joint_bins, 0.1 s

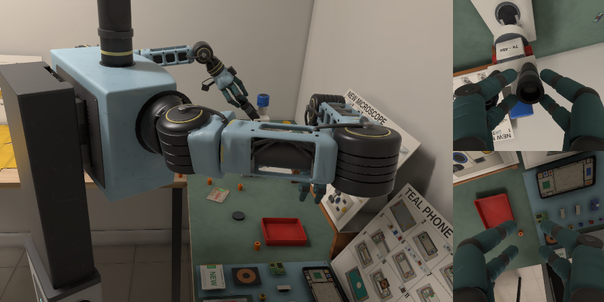R joints 103 61 -106 115 -87 83 8, 432 -237 1028, 0 0 -100, -70 -71 0, 27, tips 19 -21 131, 19 22 131, -19 21 131, -19 -22 131. L joints 63 61 -58 93 -102 56 73, 628 280 1076, 59 -32 -74, 64 75 18, 26, tips 19 21 131, 19 -21 131, -19 -22 131, -19 22 131. Torso joints 770. Base. Camera -235 -712 1530, 57 69 -46, 79 -61 7

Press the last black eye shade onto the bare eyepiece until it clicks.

128 128 128 128 128 128 128 61 128 128 128 128 128 128 128 128 128 128 128 128 128 128 128 128 128 128 128 60 128 128 128 128 128 128 128 128 128 128 128 128 128 128 128 128
